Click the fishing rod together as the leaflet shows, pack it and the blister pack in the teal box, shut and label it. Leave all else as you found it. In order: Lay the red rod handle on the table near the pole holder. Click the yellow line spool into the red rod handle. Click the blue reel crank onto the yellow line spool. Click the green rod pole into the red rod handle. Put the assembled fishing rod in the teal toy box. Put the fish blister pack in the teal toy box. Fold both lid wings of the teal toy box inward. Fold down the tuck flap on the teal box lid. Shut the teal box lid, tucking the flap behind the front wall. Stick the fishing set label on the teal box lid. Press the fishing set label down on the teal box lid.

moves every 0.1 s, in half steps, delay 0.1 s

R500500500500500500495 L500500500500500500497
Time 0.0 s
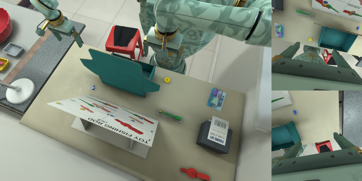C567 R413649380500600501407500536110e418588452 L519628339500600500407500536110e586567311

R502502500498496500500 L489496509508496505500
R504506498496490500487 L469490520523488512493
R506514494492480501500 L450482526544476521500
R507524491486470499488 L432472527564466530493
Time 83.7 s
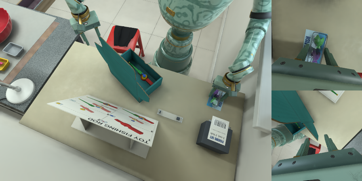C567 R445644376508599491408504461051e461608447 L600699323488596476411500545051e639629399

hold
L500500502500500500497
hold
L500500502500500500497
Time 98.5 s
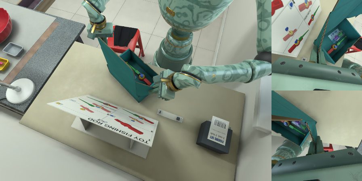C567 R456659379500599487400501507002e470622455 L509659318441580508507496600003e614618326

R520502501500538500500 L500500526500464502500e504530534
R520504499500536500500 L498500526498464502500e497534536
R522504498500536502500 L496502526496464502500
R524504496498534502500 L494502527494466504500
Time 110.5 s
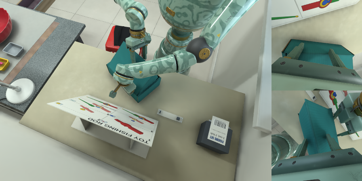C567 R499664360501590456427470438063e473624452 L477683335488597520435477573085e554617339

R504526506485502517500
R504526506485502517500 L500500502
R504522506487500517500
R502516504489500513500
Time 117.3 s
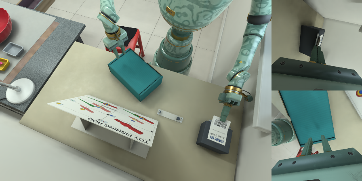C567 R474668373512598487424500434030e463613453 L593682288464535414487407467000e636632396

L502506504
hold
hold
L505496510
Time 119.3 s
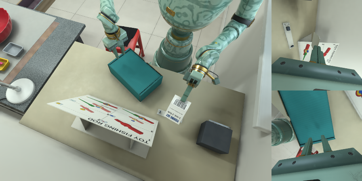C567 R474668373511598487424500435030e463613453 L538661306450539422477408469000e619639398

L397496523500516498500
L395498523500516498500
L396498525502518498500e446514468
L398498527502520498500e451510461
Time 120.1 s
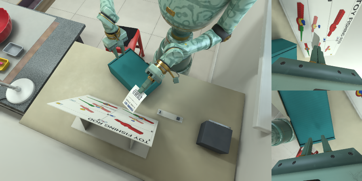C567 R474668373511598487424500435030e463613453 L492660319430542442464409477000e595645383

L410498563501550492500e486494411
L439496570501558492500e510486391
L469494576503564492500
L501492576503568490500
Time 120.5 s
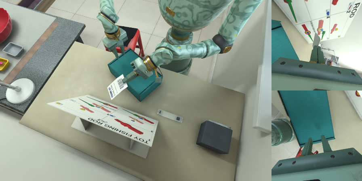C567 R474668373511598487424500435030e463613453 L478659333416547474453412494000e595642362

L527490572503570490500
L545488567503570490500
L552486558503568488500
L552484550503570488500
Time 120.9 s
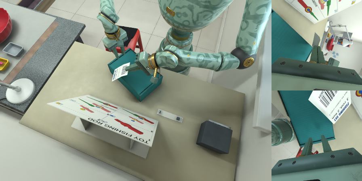C567 R474668373511598487424500435030e463613453 L485656348417554517449416519000e603628334

L545486537505568488500
L532490522505564490500e472450448
L517492513503558492500
L509494509504544496500
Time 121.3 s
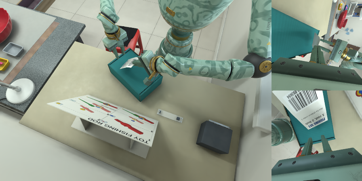C567 R474668373511598487424500435030e463613453 L491654353436558550456419538000e601617322

L504494504504528498500
L502498502502514498500
hold
hold
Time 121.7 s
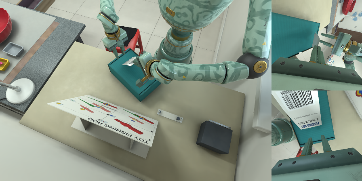C567 R474668373511598487424500435030e463613453 L492654353447559561462419544000e594615321

hold
hold
Le501512512
L498500500e500526524
L498502500e498526524
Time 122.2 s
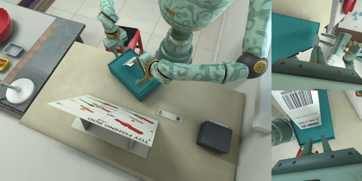C567 R474668373511598487424500435030e463613453 L492654353447558561462419544000e594618323

L500502500e499516514
Le500506504
hold
hold
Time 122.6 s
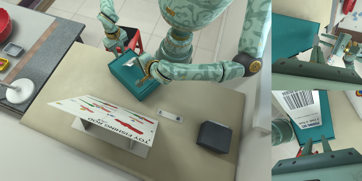C567 R474668373512598487424500435030e463613453 L492654353447558561461419544000e594620325

hold
hold
L504510502500498500500
L508522501500496500500
L510532501500494500500
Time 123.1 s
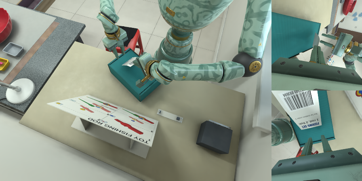C567 R474668373512598487424500435030e463613453 L492657353446559561461419543000e595621326

L512538497498494500500
L513538491
R502500500 L515538487
R510502493 L515536487
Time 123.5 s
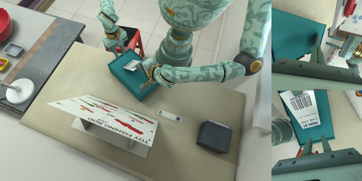C567 R474668373511598487424500435030e463613453 L495664352444559559460419543000e597623328

R519508487500498500500 L513534487
R534516476 L511532489
R548522467500496500500 L509532491
R542528471 L507528491
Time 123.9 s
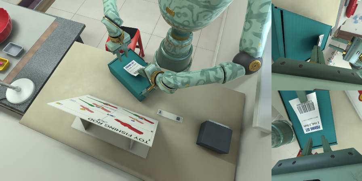C567 R479671369512598487425500434030e465614449 L498672350444559559460419543000e598625330

R531532478500498500500 L506524494
R517528487 L504512498
R508522493
R502518498
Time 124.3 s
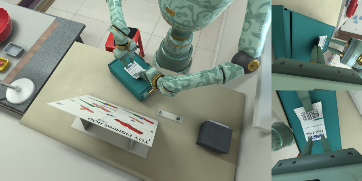C567 R485677365512598487426500432030e471617443 L498675348444559558460419543000e599626331

R500514500
hold
hold
hold
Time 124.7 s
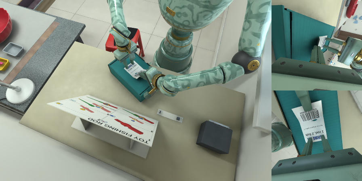C567 R485679365512598487426500432030e472618443 L498675348444559558460419543000e599626331

L502498500502500498512
L500494500
L500492500
L502494498
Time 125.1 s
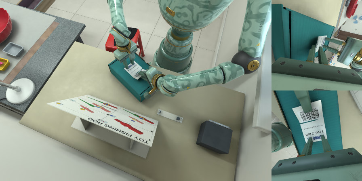C567 R485679364512598487426500432030e472618443 L498675349444558559460419542012e599626331

L508492493
L513486487
L521486478498500498500
L526490472496500494488
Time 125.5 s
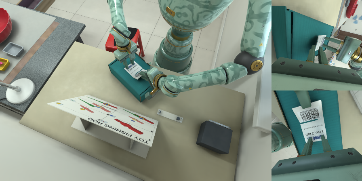C567 R486679364512598487426500432030e472618443 L501673346444559559460419543012e600625330

L532502470491500491500
L532516468489500491500
L522522476491500493500
L511522489
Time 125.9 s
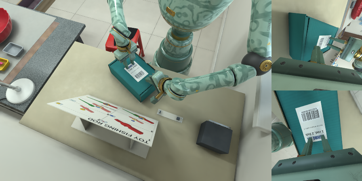C567 R486679364512598487426500432030e472618443 L507675339448566554454425548000e604621327

L504518496
L500514498
L500508500
hold
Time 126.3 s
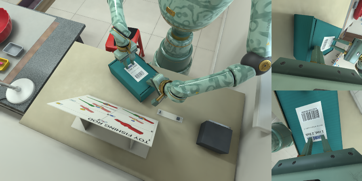C567 R485679364512598487426500432030e472618443 L508678339448566554454425548000e604622327

hold
R506502496
R513502487
R524502476
R530504468
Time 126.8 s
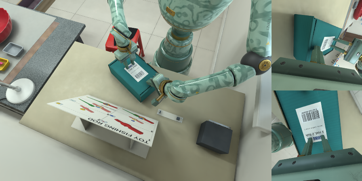C567 R486679363511598487426500433030e473618442 L508678339448566554454425548000e604622327

R532502466
R534502468500498498500
R534502466
R534502466 L498506504
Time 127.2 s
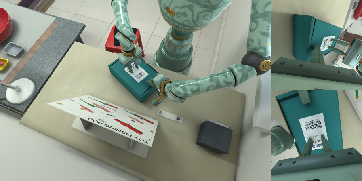C567 R493679356511599488426500433030e479616433 L508678338448567554454425548000e604622327

R534502466
R530502468
R526502474
R521502480
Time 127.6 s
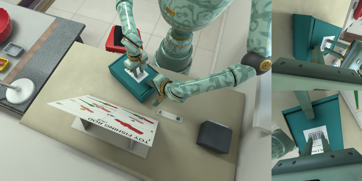C567 R498679350511599488426500432030e483615428 L508678338448567554454425548000e604622327

R513502487
hold
hold
hold
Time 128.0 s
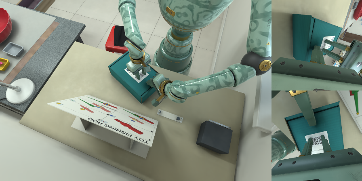C567 R501679347511599487426500432030e486614425 L508678338448567554454425548000e604622327

R506502496
R509504491
R511504487
R511504487
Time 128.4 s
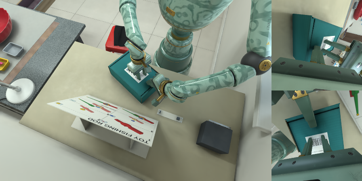C567 R502679346511599487426500433030e487614424 L508678338448567554454425548000e604622327

R509504491
hold
hold
hold
R502492498 L500496504
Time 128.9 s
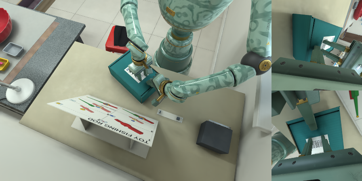C567 R503679345511599487426499432030e488613423 L508678338448567554454425548000e604622327

R500478500 L500484504500500498510
R493456511 L500464504500500498507
R488442523500500500508 L504446506500500500515
R473442544 L511430513
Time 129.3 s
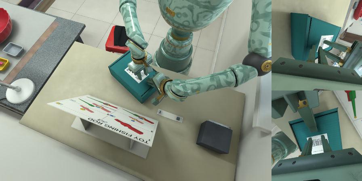C567 R503672346512598487426500432030e484613425 L508673339449567554453426548004e606619325

R460448565500500500512 L519424519500502500534
R455452575 L522432521
R455452577502500500504 L520440521500500500507
R459456569 L513458515
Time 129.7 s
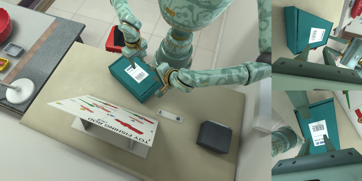C567 R496662358511598486426499432044e473613436 L511659342449567554454426549044e611613321

R462462561 L509474509
R473472546 L504488504
R482484529
R491492513
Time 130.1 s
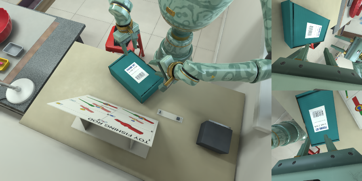C567 R488654371511599487426499432048e462610448 L513652344449567553454426549051e614609319

R498496504500500500503 L500500500
hold
hold
R500500500
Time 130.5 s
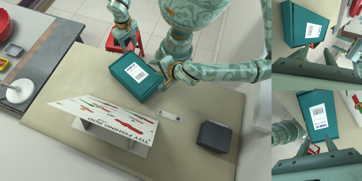C567 R487653372511598487426499432051e462610448 L513652344449567554454426549051e614609319

hold
hold
hold
hold
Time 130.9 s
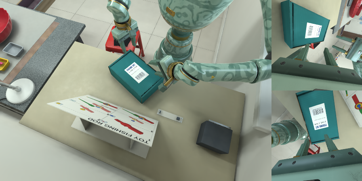C567 R487653372511599487426499432051e462610448 L513652344449567554454426549051e614610319

hold
hold
hold
hold
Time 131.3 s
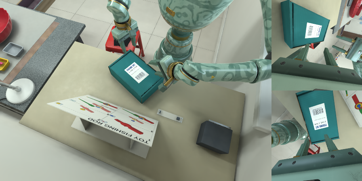C567 R487653372511599487426499432051e462610448 L513652344449567554454426549051e614610319

done
